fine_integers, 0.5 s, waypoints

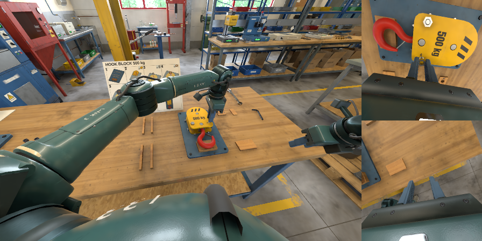R 456 -321 993, 39 8 -92, 21 -98 1, 40. L 567 -9 949, -1 2 -100, 94 33 0, 16. Base. Head 14 43. Camera 109 21 1339, 71 18 -68, 25 -97 0
45603,-32071,99286,-30214,-3253,-6292,3988,56737,-889,94870,-18117,-25448,-234,1625,0,0,0,2527,7522

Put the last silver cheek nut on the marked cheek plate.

45604,-32069,99283,-30214,-3254,-6291,3988,56709,-865,93488,-17215,-26061,-225,1212,2,10,-2,2521,7522
